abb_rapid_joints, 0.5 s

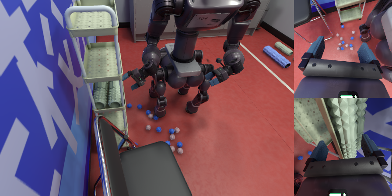R joints -5 -2 14 130 -47 -76 -5, 319 -468 622, 5 -84 -54, -2 -54 84, 94. L joints 14 19 -16 131 58 -75 94, 401 50 654, -1 -84 -55, -92 22 -32, 94. Torso joints 76. Camera 1141 -519 1349, -67 15 -73, 18 98 3
T_ROB_R: MoveAbsJ [-4.7,-1.6,13.9,130.4,-47.3,-76.4,-5.4], vmax, fine, tool0;
T_ROB_R: g_MoveTo 93.8;
T_ROB_L: MoveAbsJ [13.7,18.7,-16.2,130.6,58.1,-75.3,93.8], vmax, fine, tool0;
T_ROB_L: g_MoveTo 94.0;
Set_torso [76.4];

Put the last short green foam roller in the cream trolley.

T_ROB_R: MoveAbsJ [-3.0,-5.9,3.2,124.5,-65.3,-75.1,1.1], vmax, fine, tool0;
T_ROB_L: MoveAbsJ [13.6,18.7,-16.2,130.4,58.2,-75.2,93.6], vmax, fine, tool0;
Set_torso [77.4];
